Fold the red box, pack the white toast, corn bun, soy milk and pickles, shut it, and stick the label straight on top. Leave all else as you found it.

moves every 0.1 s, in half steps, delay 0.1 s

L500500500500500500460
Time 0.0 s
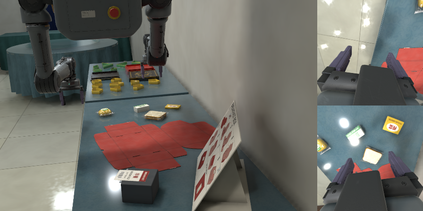C518 R484622777500600500599500516094e494575688 L378641721500600500599500516094e378588631

L500486500500500500460
L500462500500500500460
L500462500
hold
hold
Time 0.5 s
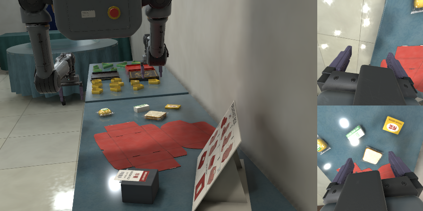C518 R484622777500600500599500516094e494575688 L378635721500600500599500516094e378588631

L500500500500500500460
L500500500500500500460
L500500500500500500460
L500500500500500500460
L500500500500500500466
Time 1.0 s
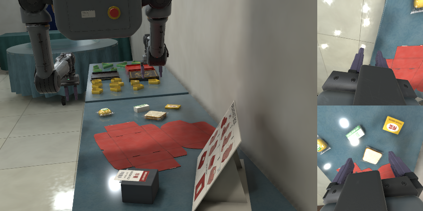C518 R484622777500600500599500516094e494575688 L378635721500600500599500516020e378588631

hold
hold
L501498503
L503496514503504502500
L507490532511512505500
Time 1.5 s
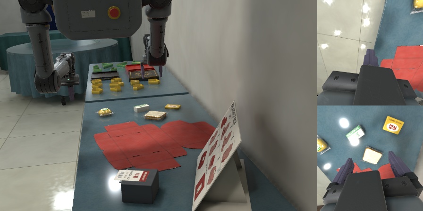C518 R484622777500600500599500516094e494575688 L378635722499600501599500514000e377588632

L511482551518518510500
L517476567523524513500
L524470582529532515500
L535464590532540517500
L545462589535544517500
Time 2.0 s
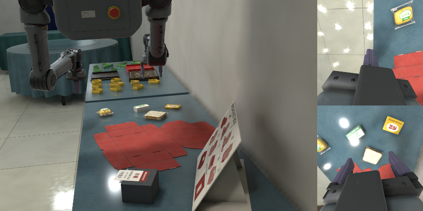C518 R484622777500600500599500516094e494575688 L383629739491597522599511493000e370587638

L555464586535550517500e443478551
L560472575532556517500e434470557
L558484560529560518500e431464554
L554502537523562516500e432460550
L541522514513562516500e430452549
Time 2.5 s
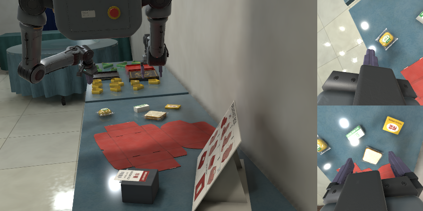C518 R485622777500600500599500516094e494575688 L400622760497583555577537448000e350577656

L519540494504562515500e428444545
L491556474494558515500e427440539
L459570454484550516500e428436533
L430572440477542516500e432434524
L402570430471534514500e437434517
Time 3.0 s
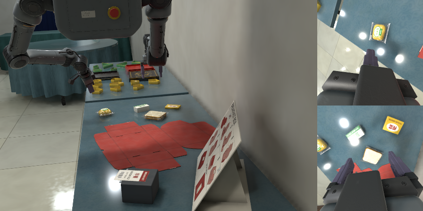C518 R484622777500600500599500516094e494575688 L394638752511588547536541416000e331560666

L382564421466526513500e440434512
L371552416465516512500e447438507
L371538416465510512500e454442503
L376526419466504511500e461448500
L391516425470500508500e468456497
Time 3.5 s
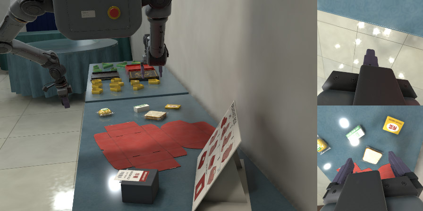C518 R484622777500600500599500516094e494575688 L360651730505599516519515403000e317544667

L407508434474498506500e475466495
L429502448479496505500e482474495
L452500464487496505500e488482496
L475500480493498503500e494490498
L491500492
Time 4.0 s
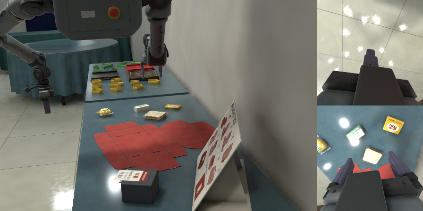C518 R484622777500600500599500516094e494575688 L343652717500600501521501402000e312538666

hold
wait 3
L499500502
R497496505503498499500
R491492513505494496500
R485488519509492494500
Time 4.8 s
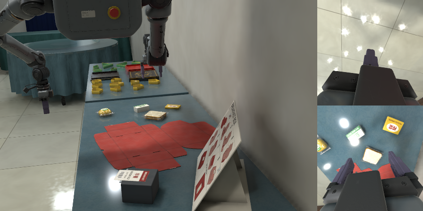C518 R484622778500600501599500516094e494575688 L342652717500600500521500402000e312538666

R477482526512488494500
R470478530515484493500
R463474535518480491500
R457472538520478489500
R447472539522474489500
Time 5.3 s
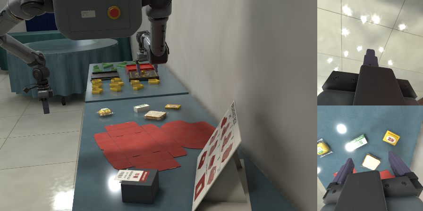C518 R476616786507598516594488530094e495573692 L342652717500600500521500402000e312538666

R438470537525470488500
R432472531525468488500e511484522
R427476525524464487500e513480526
R423482517521460488500e513482524
R419492508521458488500e514482522
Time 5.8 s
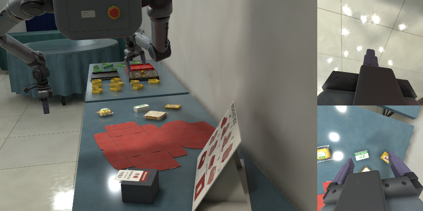C518 R458609795511591540578467553094e499568698 L342652717500600501521501402000e312538666

R420504496518456488500e515480520
R424516484514454487500e517480521
R433530471509454487500e518480522
R444544459506454485500e520478521
R455554452500454486500e520476521
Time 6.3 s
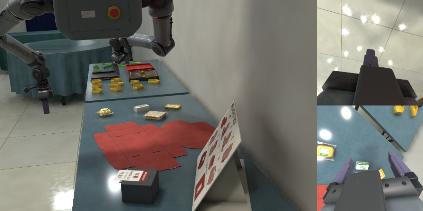C518 R437613791502584555545450574094e504562704 L342652717500600500521500402000e312538666

R466558447496456488500e518474522
R475558444495460489500e517470524
R481556443493462493500e515466525
R484552443488464496500e512464525
R493548444487470498500e511462527
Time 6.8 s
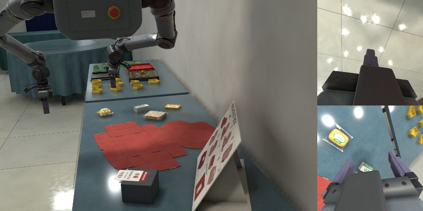C518 R429627777491585551510450586094e507555709 L342651717500600501521500402000e312538666

R503544446484474499500e510460528
R516542448482476497500e509458526
R531540448479480495500e509458523
R544540450478484492500e507458522
R558538455478488492500e508462520
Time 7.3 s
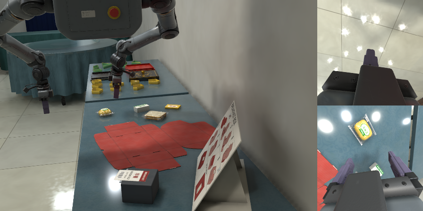C518 R432640762483592534487463592094e510544716 L342651717500600501521501402000e312538666

R564532459478492490500e510462517
R569528463479494488500e507466515
R572524467481496489500e508468513
R573518472481498489500e508470510
R569512477484500489500e506474509
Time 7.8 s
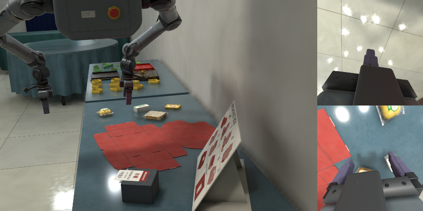C518 R452649750491599513477486596094e513533721 L342651717500600501521501402000e312538666

R560510480485502490500e505478506
R551506482488502492500e503482507
R542504488491502492500e502486504
R531502490495502494500e503492502
R519500494495502497500e502494501
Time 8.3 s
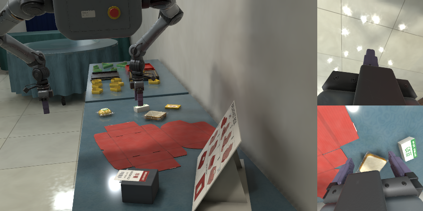C518 R467651745499600501478498598094e515528723 L342652717500600501521501402000e312538666

Re499496502
hold
hold
hold
hold
R500502500 B500500498
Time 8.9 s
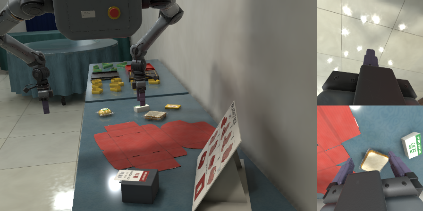C518 R469651745500600500479500598094e515528723 L342651717500600501521500402000e312538666

B499501492
B497503484
B496505477
B496506470
B495507463
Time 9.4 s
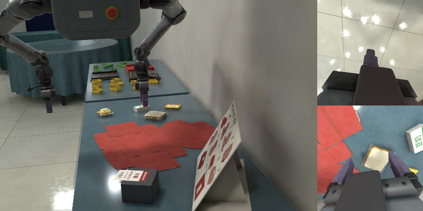C518 R474652741500600500485500599094e518528718 L346652721500600500516500401000e313538670

B493508457
B492509451
B492511445
B491512440
B491513436
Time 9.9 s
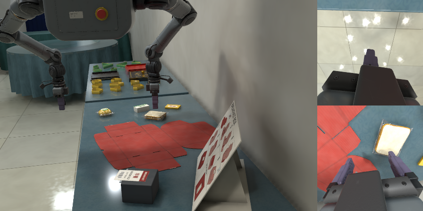C518 R493651727500600500506500600094e532528693 L364651734500600500495500400000e321538692

B490513431
B490514427
B489515424
B489516422
B489516420
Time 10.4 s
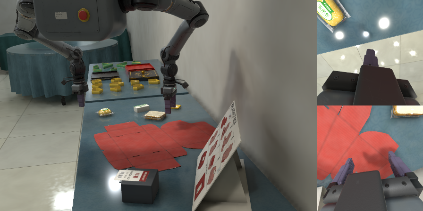C518 R512651701500600500534500594094e540528658 L391652744500600500467500406000e338538716

B488516419
B488516418
B488516418
B489516419
B489515421
